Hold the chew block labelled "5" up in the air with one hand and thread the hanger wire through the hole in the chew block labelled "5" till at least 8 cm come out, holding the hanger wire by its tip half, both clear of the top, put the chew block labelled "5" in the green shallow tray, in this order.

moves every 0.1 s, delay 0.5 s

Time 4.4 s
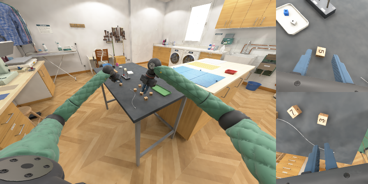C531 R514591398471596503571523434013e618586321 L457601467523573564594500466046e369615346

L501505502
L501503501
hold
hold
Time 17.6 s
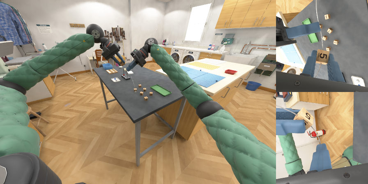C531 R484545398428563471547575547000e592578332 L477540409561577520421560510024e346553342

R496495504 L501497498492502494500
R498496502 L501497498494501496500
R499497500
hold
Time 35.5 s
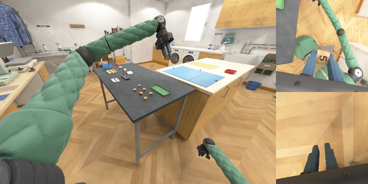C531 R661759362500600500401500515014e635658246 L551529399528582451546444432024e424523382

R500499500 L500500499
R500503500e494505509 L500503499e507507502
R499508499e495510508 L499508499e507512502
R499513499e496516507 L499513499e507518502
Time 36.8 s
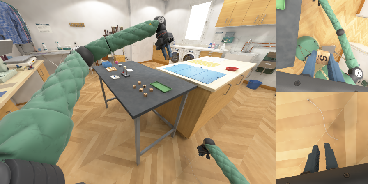C531 R661760362500600500401500515014e634659247 L551530399528582451546444432024e423524382

R500519500e496520508 L499519499e507523502
R500519499e496521507 L499519499e506524502
R499520499e496521507 L499520499e506525502
R500518500e497520507 L499519499e507524502
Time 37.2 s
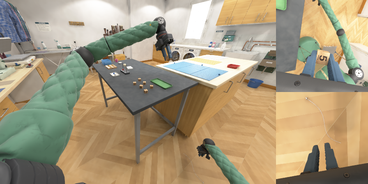C531 R661761362500600500401500515014e634659247 L551530399528582451546444432024e424524382

R500520500e496521508 L499520499e507525502
R500519500e496521507 L500520499e507525502
R499521499e496522507 L500521499e506525502
R499519500e496521507 L500520499e506525502
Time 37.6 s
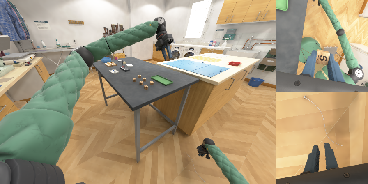C531 R661761362500600500401500515014e634658247 L552530399528582451546444432024e424523382

R500518500e496520507 L499518499e506524502
R500519500e496520507 L499519498e506524502
R500519499e497521506 L499519499e506524502
R500519500e497521506 L500519499e506525502
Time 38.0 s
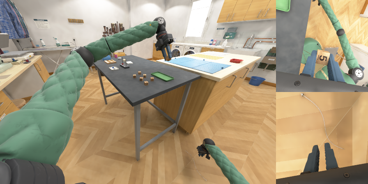C531 R661761362500600500401500515014e634659248 L552531399528582451546444432024e424524383

R500518500e497521506 L500518499e506524502
R500518500e497521506 L499518499e506524502
R500516499e498522504 L499516499e506523501
R500511499e498518503 L499511499e507518501
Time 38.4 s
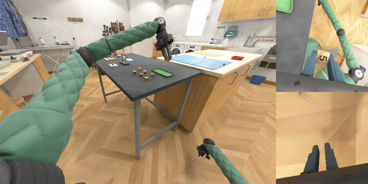C531 R661761362500600500401500515014e634658248 L552531399528582451546444431024e424523383

R500505499e497510504 L500506499e507512502
R500500500e497502506
hold
L499499499
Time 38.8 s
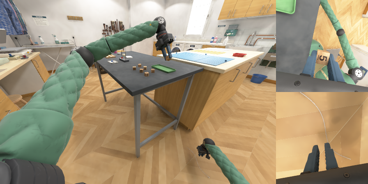C531 R661760362500600500401500515014e634658248 L552529400528582451546444432024e424523383

hold
R500499500
R499501501
R497508503
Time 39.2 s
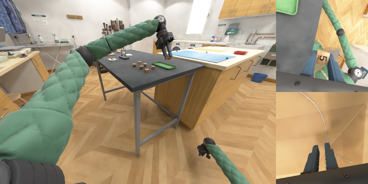C531 R661759362500600500401500515014e635658247 L552529400528582451546444431024e424522383

R494515505
R492520507
R492522506
R495520503
R498518501
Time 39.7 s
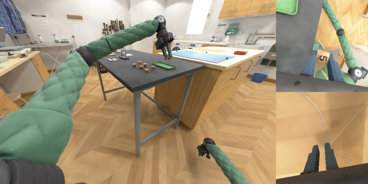C531 R661760362500600500401500515014e634658249 L552529400528582451546444432024e424522383

R500512500
R500508500
R500505499
R499504500
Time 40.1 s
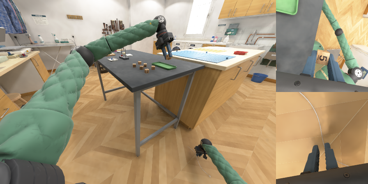C531 R658769365500600500401500515014e628659256 L552529400528582451546444432024e425522383

R500501499
R500501499500500500486
hold
R500498499
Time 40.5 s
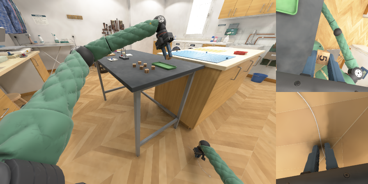C531 R658775365500600500401500515014e626658259 L552529400528582451546444432024e424522383

R499499500500500500509
hold
hold
hold
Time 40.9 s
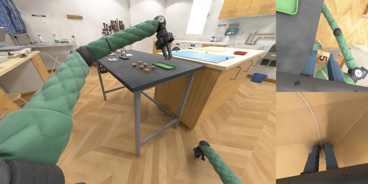C531 R658774365500600500401500515000e626659259 L552529400528582451546444432024e425523383

R499498500500500500492
hold
hold
hold
